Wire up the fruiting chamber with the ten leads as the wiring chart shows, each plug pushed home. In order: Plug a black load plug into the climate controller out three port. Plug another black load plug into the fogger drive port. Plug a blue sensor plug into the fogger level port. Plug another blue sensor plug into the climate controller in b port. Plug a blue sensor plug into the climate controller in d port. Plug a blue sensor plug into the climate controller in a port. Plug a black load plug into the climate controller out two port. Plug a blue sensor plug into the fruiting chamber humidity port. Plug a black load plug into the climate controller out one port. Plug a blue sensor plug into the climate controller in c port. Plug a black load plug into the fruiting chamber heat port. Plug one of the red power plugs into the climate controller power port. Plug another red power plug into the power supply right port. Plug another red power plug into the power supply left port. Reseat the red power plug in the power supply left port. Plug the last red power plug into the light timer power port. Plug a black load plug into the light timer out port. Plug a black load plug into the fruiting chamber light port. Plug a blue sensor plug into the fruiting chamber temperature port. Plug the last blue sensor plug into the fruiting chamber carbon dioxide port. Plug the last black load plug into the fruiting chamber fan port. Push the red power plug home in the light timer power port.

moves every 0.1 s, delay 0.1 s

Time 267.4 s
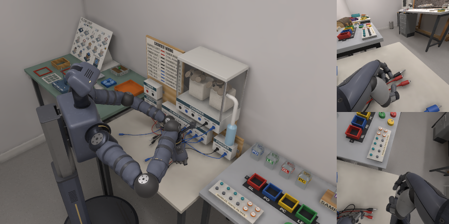C538 R508771507492585551541550424009t518530606i518564608m507543574r490540566l478539560e473727428 L490824556461587468437500578009t517470606i518437607m507456574r490460566l479461560e429769631

Lt499512501i498487500
Lt498512501i498486500
Lt498510501
Lt499505500
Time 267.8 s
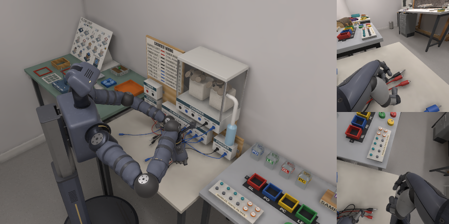C538 R508771507492585551541550424009t518530606i518564608m507543574r490540566l478539560e473727428 L490824556461587468438501578020t517477607i517428608m507456574r490460566l479461560e429769631

Lt500502500
hold
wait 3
L499501500
L492505499
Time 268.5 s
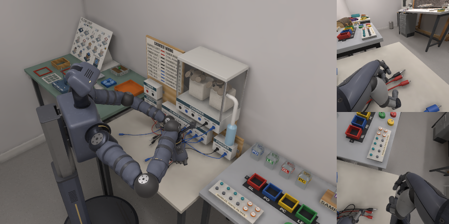C538 R508771507492585551541550424009t518530606i518564608m507543574r490540566l478539560e473727428 L490824556461587468438501578030t516484607i516422607m507456574r490460566l479461560e429769631

L484510498
L480515497501500500500
L480518497
L484519498
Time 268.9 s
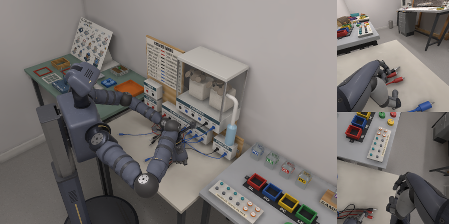C538 R508771507492585551541550424009t518530606i518564608m507543574r490540566l478539560e473727428 L484829555461587469438500578030t516484607i516422607m507456574r490460566l479461560e426771634

L491517499
L496514499
L499510500
L498509501t501497500i500504501
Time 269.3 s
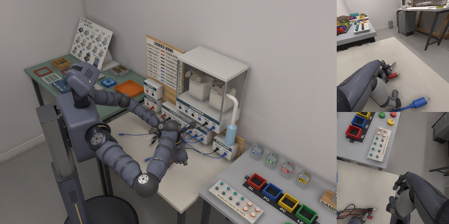C538 R508771507492585551541550424009t518530606i518564608m507543574r490540566l478539560e473727428 L480834554462587468437501578030t516484607i517422607m507456574r490460566l479461560e423775634

L498509501501500502500t501495499
hold
Lt500496500i499504501
Lt500497500i499504501
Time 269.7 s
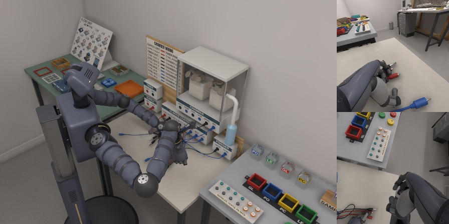C538 R508771507492585551541550424009t518530606i518564608m507543574r490540566l478539560e473727428 L481835554463587467437503578025t516480606i517424607m507456574r490460566l479461560e422776634

hold
Li499504501
Li500504501
Lt500499500
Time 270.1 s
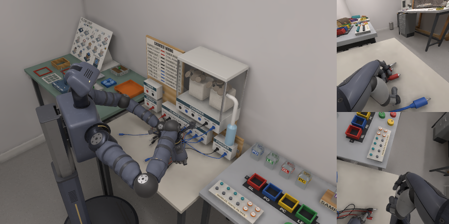C538 R508771507492585551541550424009t518530606i518564608m507543574r490540566l478539560e473727428 L481834554463587467437503578020t516477606i517427607m507456574r490460566l479461560e422776634

Lt501497500i500504501
Lt501497500i500504501
Lt501497500i499503501
Lt500497500i499503501
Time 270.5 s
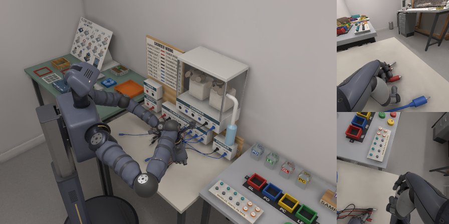C538 R508771507492586551541550424009t518530606i518564608m507543574r490540566l478539560e473727428 L480836555463587468437502578015t517474606i518433607m507456574r490460566l479461560e422776634

Li500505500
Lt499497500i500505500
Lt499496500i500504500
Li501504500
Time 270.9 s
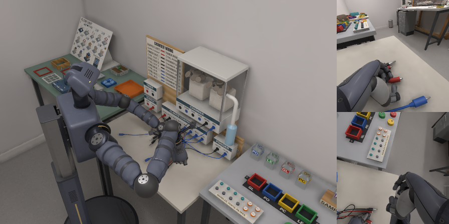C538 R508771506492585551541550424009t518530606i518564608m507543574r490540566l478539560e473727428 L480836555461587469437500578010t518472606i518438607m507456574r490460566l479461560e423776634

L500502500t500496501i501504501
Li500504501
Lt499497500i499500500
Lt500490495i501510494m500500499r500500499l500500499
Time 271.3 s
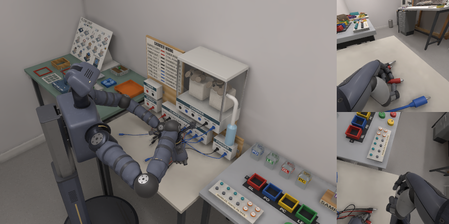C538 R508771507492585551541550424009t518530606i518564608m507543574r490540566l478539560e473727428 L480836554461587469437500578004t518468607i518442608m507456574r490460566l479461560e423776634

Lt502479488i504519487m500500497r500500497l500500497
Lt503473482i506525481l501500497
Lm500500497r500500497
Li506524482m500500497r500500497l501499498
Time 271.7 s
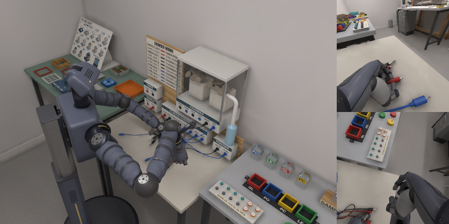C538 R508771507492585551541550424009t518530606i518564608m507543574r490540566l478539560e473727428 L480836555461587469437500578001t519466605i519444606m507456571r490460563l479461557e423776634

Lt503474482m500500497l501500498
Lm500500497r500500497l500500498
Lm500500497r500500497l500500498
hold
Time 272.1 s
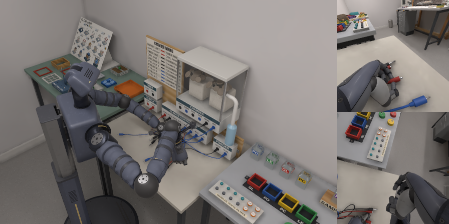C538 R508771507492585551541550424009t518530606i518564608m507543574r490540566l478539560e473727428 L480836555461587469437500578000t519465606i519443607m507456568r491460560l479461555e423776634

L499500500m500500497r499499498l500499498
L497492499
L494482498
L487473498500502500500t502478485i505522484m500499498r500499498l500499498
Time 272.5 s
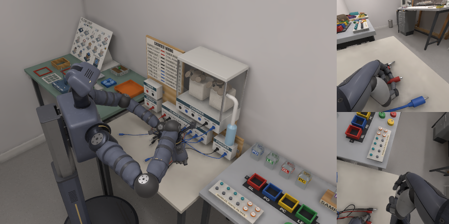C538 R508771507492585551541550424009t518530606i518564608m507543574r490540566l478539560e473727428 L479835554461587469437500578000t519465606i519443607m507456565r490459558l479460553e422775634

L479469499501505499500t501482488i504519487m500500497
L472470500501507499500t500486491i503516491m500499497r500499498l500499498
L468472501500509499500t501484490i504517490r500499499l500499499
L466475504500510499500t502481488i504519488m500499500r500498499
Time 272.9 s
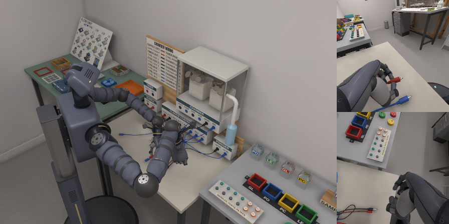C538 R508771507492585551541550424009t518530606i518564608m507543574r490540566l478539560e473727428 L469822554460588473444500583001t518465606i519443607m507455561r490458555l478458550e421768642

L465477508501511499500t502479486i504521485
L465479512501512500500t503476483i506523483m500500501r500499500
L465481516500513500500t503474481i506525481
L466484520500513500500
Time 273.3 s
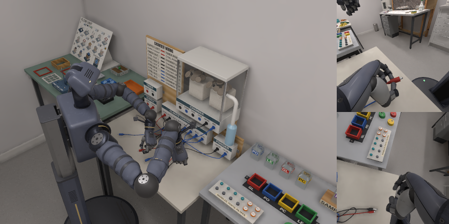C538 R508771507492585551541550424009t518530606i518564608m507543574r490540566l478539560e473727428 L454812559458589481458500591001t519465606i519443607m507455562r490457555l478458550e416763649

L467487523500513500500l500500501
L468488524500514500500i506525480
L470489524500514500500
L476492521500511500500
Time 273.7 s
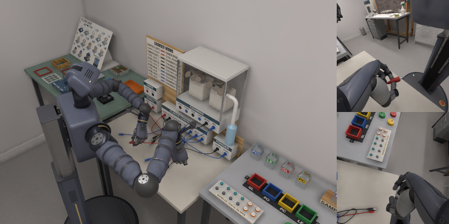C538 R508771507492585551541550424009t518530606i518564608m507543574r490540566l478539560e473727428 L440806569456589490477500597001t519465606i519443607m507455562r490457555l478458551e408759657

L482494516501508500500
L490496508501505500500t503476483i506524482
L497499502500502501500t502479486i505521485m500500499l501500499
Lt501483490i504517489m500499498r499499498l500499498
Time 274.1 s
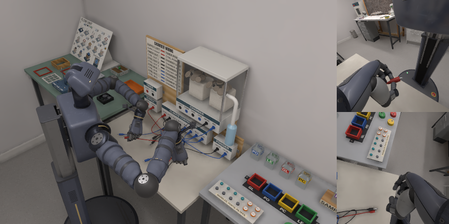C538 R508771507492585551541550424009t518530606i518564608m507543574r490540566l478539560e473727428 L433804575455589495487500599001t519465606i519443607m507455562r490457555l478458551e402757661

Lt501488493i503513492m500499499r499499499
Ll501500500
Lm500501501r500500501l501501501
L498499501
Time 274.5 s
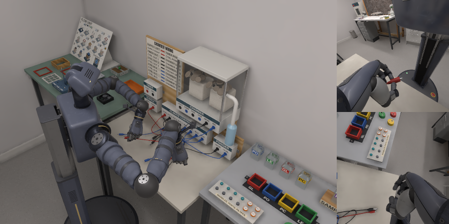C538 R508771507492585551541550424009t518530606i518564608m507543574r490540566l478539560e473727428 L433804575455589495488500599002t519466606i519443607m507454561r490456554l478457550e403757660

L495499508501503500500
L490498516501506499500
L485497524502509499500
L481496531503512500500
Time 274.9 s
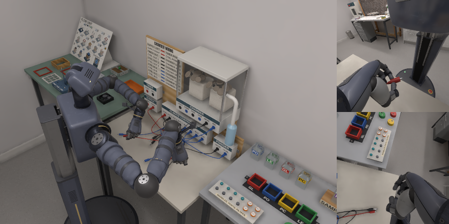C538 R508771507492585551541550424009t518530606i518564608m507543574r490540566l478539560e473727428 L430804580455589498494499600002t519466606i519444607m507455561r490456555l478458550e400756662

L479496534503514500500t501486492i503514492m500500501
L478496535503514500500
L479496536503515499500t501483490i503516489
L482496537502517499500t502480488i504518487
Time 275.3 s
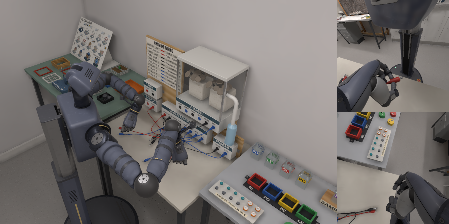C538 R508771507492585551541550424009t518530606i518564608m507543574r490540566l478539560e473727428 L421802595457589511514494599002t518466606i519444607m507455562r490456555l478458550e393752666

L485498538502520499500t502478486i505521485
L488499539502523500500t503476484i505523483
L493500539501525500500t503474481i506524480
L497502539501526500500
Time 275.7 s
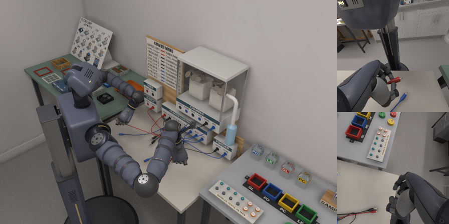C538 R508771507492585551541550424009t518530606i518564608m507543574r490540566l478539560e473727428 L416801612464590526544492590001t518466606i519444607m507455562r490456555l478458550e386749669

L500503540501528499500e502486502
L502503540500530499500e505477502
L503503540500531500500e506473501
L504504539500531500500e506471500
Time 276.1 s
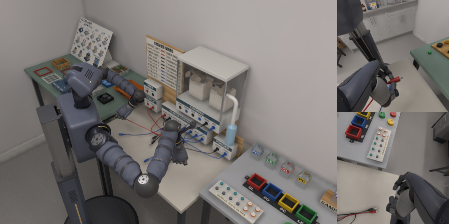C538 R508771507492585551541550424009t518530606i518564608m507543574r490540566l478539560e473728428 L417803630479590538577491563001t519465606i519444607m507455562r490456555l478458550e387743669

L505505539500530500500e504470499
L507506539500530500500e500477500
L510507538499530501500e499487500
L512510537499530501500
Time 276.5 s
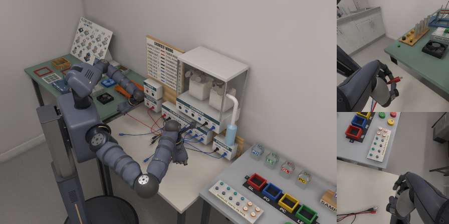C538 R508771507492585551541550424009t518530606i518564608m507543574r490540566l478539560e473728428 L420805648497590543597492523001t519465606i519444607m507455562r490456555l478458550e388732669

L515512536500529501500
L518513534500528502500
L521514532500527502500
L522516530500526502500
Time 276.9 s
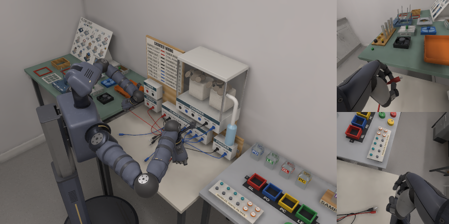C538 R508771507492585551541550424009t518530606i518564608m507543574r490540566l478539560e473727428 L427809662511591541599494486001t519465606i519444607m507455562r490456555l478458550e387731670

L523517529500526502500
L524517529500526502500
L524517529501524501500
L523517527501522501500e496511502
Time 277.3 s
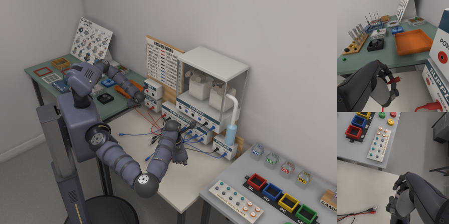C538 R508771507492585551541550424009t518530606i518564608m507543574r490540566l478539560e473727428 L439817676523591534584499446001t519465606i519444607m507455562r490456555l478458550e388732670

Re500501500 L520517523501517501500e496516501
L515517518500511500500
L511514512
L508511507500502499500
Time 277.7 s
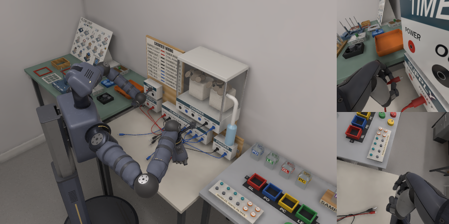C538 R508771507492585551541550424009t518530606i518564608m507543574r490540566l478539560e473728428 L446823685528591529571501429001t519465606i519444607m507455562r490456555l478458550e388736670

L504507503
L501503501
hold
hold
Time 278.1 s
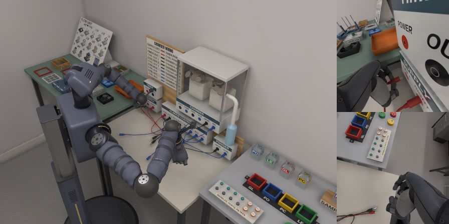C538 R508771507492585551541550424009t518530606i518564608m507543574r490540566l478539560e473728428 L448826687529591529570500428001t519465606i519444607m507455562r490456555l478458550e389738669

L502502503499499500500
L505504506499498500500
L505503506
L504501504
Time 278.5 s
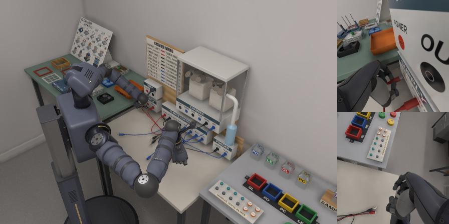C538 R508771507492585551541550424009t518530606i518564608m507543574r490540566l478539560e473728428 L450827688529591529571500430001t519465606i519444607m507455562r490456555l478458550e390739669

L503499503
L502498503501500499500
L503498503
L503498503502501499500
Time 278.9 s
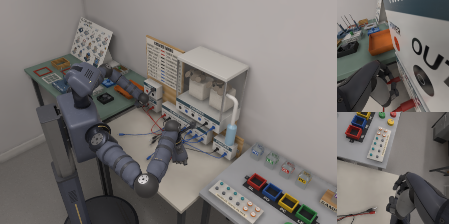C538 R508771507492585551541550424009t518530606i518564608m507543574r490540566l478539560e473728428 L451827689529591529571500430001t519465606i519444607m507455562r490456555l478458550e391739668

L503497503
L502498502
L502498502500500499500
hold
hold
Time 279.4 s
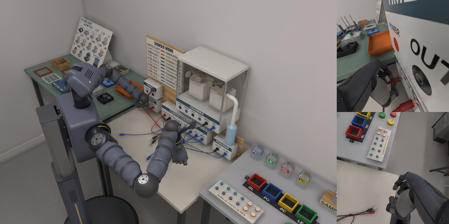C538 R508771507492585551541550424009t518530606i518564608m507543574r490540566l478539560e473728428 L451827690530591530571500429001t519465606i519443607m507455562r490456555l478458550e392739668

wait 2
L503498502501501499500
L505498504501501498500
L507498505501501498500
L508498506
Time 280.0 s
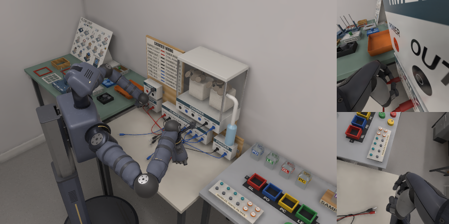C538 R508771507492585551541550424009t518530606i518564608m507543574r490540566l478539560e473728428 L452827690531590530570500429001t518465606i519443607m507455562r490456555l478458550e391739668

L509498507
L509498506
L508498506
hold
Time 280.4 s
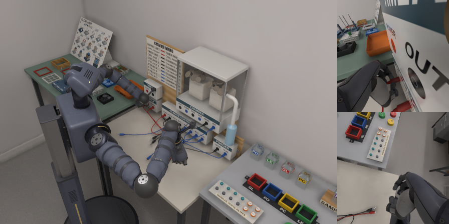C538 R508771506492585551541550424009t518530606i518564608m507543574r490540566l478539560e473728428 L453827691531590531570500429001t518465606i518443607m507455562r490456555l478458550e392740668

hold
L503499503t503480487i505520486
L499499500500500500500t501493496i501508496
L499500500t500501500i500499500
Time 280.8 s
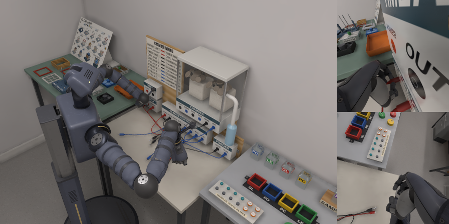C538 R508771506492585551541550424009t518530606i518564608m507543574r490540566l478539560e473728428 L453827691532590531570500429001t517465606i518443608m507455562r490456555l478458550e392740668

L499499499t500502500i500498500
L497494496500499500500t500503500i500497500
L495488490500497500500t500504500i500497500
L496484477500491500500t499504500i499496500m500501505r500502504l500502504
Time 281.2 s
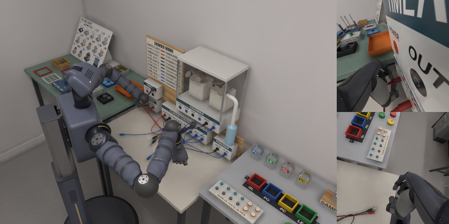C538 R508771507492585551541550424009t518530606i518564608m507543574r490540566l478539560e473728428 L452825690531590532571500430005t518468606i518440608m507455562r490456555l478458550e391739668

L498483465500483500500t500501500i500498500m500502507r500501503l501503504
L503486454499476499500t500499500i500499500m500501508r500501505l500501504
L506490447498471497500m499500506r500501503l501502503
L509493447498468494500m499500505r500503504l501502503e533508484
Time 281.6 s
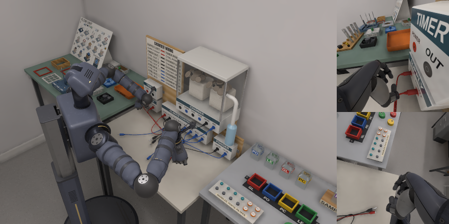C538 R508771507492585551541550424009t518530606i518564608m507543574r490540566l478539560e473728428 L451819674523590538588498452008t518469606i518437608m507457570r490458560l478460554e397738666

L511496449498467492500r500502504l501502503e532500483
L513498451498468490500m500500502r500501505l501500502e529500483
L514499452500469488500e525497484
L514500453501469487500l500499501e523500484
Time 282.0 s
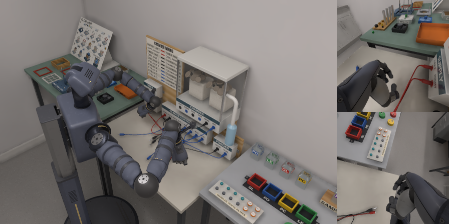C538 R508771507492585551541550424009t518530606i518564608m507543574r490540566l478539560e473727428 L456817652514588545599485498007t518469606i518437608m506457574r490460565l479462558e410740659

L514500454502468488500e521504484
L514501455503469488500l500500501
L514501456505469489500l500500501
L514500455506469491500
